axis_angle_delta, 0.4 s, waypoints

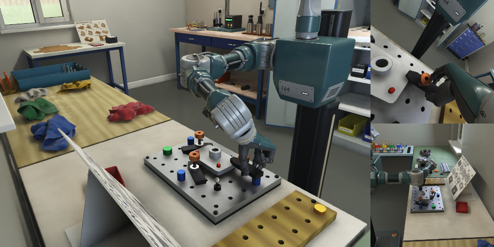R 432 113 41, 1 0 -100, -100 1 -1, 24, tips 15 26 124, 23 66 125, 6 65 125, -10 40 64, -21 39 58. Base. Camera 965 540 484, -54 -74 -41, -80 60 -4

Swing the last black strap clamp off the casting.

position: -0.5 0.0 0.1; rotation: -0.33 0.01 0.94 7.6; gripper: 0.9; thumb: 0.4 3.4 -1.4; index: -0.3 -2.0 -0.7; middle: -0.1 -1.7 -0.8; ring: 0.0 0.0 -0.5; little: 0.1 0.0 -0.3
base: 0.0 0.0 0.0
